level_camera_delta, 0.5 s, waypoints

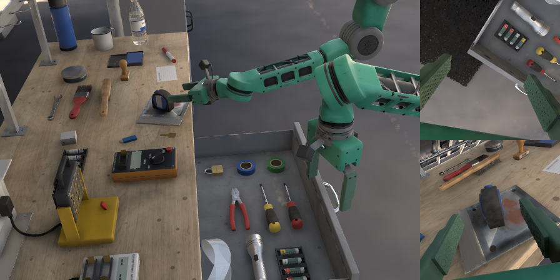R -147 755 1347, -82 31 48, 50 0 86, 78. L 206 646 731, 0 100 0, -40 0 92, 104. Base. Camera 991, -3 58 82, 100 6 0

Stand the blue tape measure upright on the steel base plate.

R543459475500500500526 L500500500500500500500 B500500500
